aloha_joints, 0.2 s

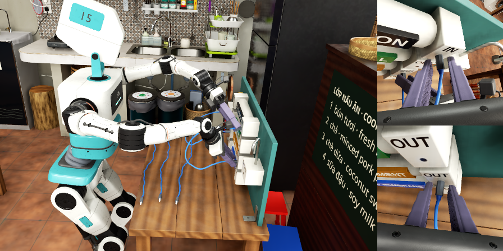R joints 100 39 -105 87 -97 44 -123, 666 -147 153, 56 30 -77, 4 -94 -34, 28. L joints 107 7 -96 67 -93 41 -95, 665 -138 311, 59 -56 -58, 2 -71 70, 28. Torso joints 309. Base. Camera 494 -1317 885, -2 90 -44, 100 4 4
[1.867, 0.116, -1.679, 1.172, -1.622, 0.723, -1.660, 0.22, 1.750, 0.687, -1.841, 1.511, -1.695, 0.777, -2.145, 0.22, 0.309, 0.000, 0.000, 0.000]

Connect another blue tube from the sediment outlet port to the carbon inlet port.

[1.867, 0.116, -1.679, 1.172, -1.621, 0.723, -1.661, 0.22, 1.751, 0.685, -1.842, 1.511, -1.697, 0.779, -2.143, 0.22, 0.309, 0.000, 0.000, 0.000]
